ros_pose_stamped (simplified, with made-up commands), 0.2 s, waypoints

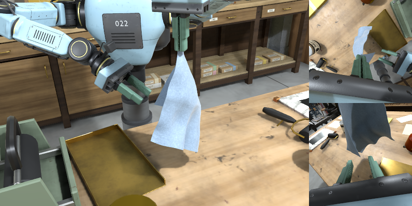R 446 125 188, 26 82 -51, 95 -30 0, 41. L 526 237 356, 0 0 -100, -34 -94 0, 2. Camera 1171 275 560, -87 -14 -47, -13 99 -5
right_pose: {position: {x: 0.4461, y: 0.1253, z: 0.1884}, orientation: {x: -0.703, y: -0.512, z: -0.398, w: 0.293}}
right_gripper: {position: 0.0410}
left_pose: {position: {x: 0.5264, y: 0.2367, z: 0.3557}, orientation: {x: -0.985, y: 0.170, z: 0.002, w: 0.002}}
left_gripper: {position: 0.0018}

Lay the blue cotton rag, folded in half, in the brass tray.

right_pose: {position: {x: 0.4481, y: 0.1266, z: 0.1882}, orientation: {x: -0.700, y: -0.515, z: -0.397, w: 0.294}}
left_pose: {position: {x: 0.5262, y: 0.2367, z: 0.3558}, orientation: {x: -0.985, y: 0.170, z: 0.002, w: 0.002}}
left_gripper: {position: 0.0038}
